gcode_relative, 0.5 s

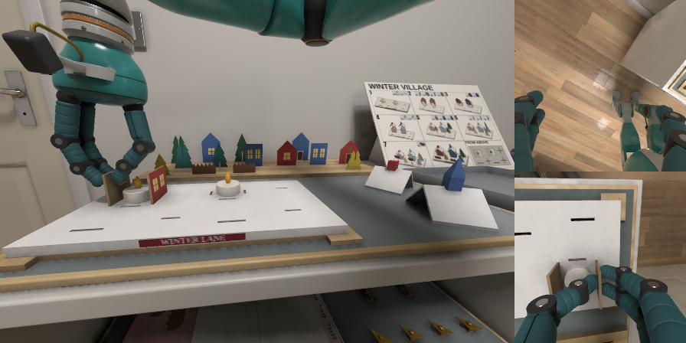R 465 -19 68, 6 11 -99, 45 89 13, 0, tips 0 -10 145, 12 7 147, -12 7 147. L 423 303 211, 0 0 -100, 0 -100 0, 126, tips 0 75 145, 12 -74 147, -12 -74 147. Base. Head -34 14. Camera 168 -53 126, 80 -55 -25, -57 -82 0

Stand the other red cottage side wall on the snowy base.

T1 G91 G1 X0.0 Y0.0 Z3.0 A0.0 B0.0 C0.0 S6.7
T1 M100 (thumb) 0.0 -3.3 0.6
T1 M100 (index) 0.0 3.8 0.5
T1 M100 (middle) 0.0 5.5 0.5
